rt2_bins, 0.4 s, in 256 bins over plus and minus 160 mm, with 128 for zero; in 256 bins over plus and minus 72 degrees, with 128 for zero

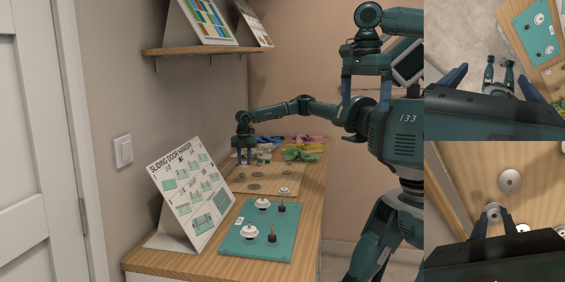R 328 -609 85, 1 0 -100, -74 67 -1, 31. L 389 148 434, 0 0 -100, 0 -100 0, 110. Base. Camera 1085 823 570, -38 -90 -23, -92 40 -5

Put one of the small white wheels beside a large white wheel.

0 154 199 135 128 128 128 205 128 128 128 128 128 128 0 128 128 128
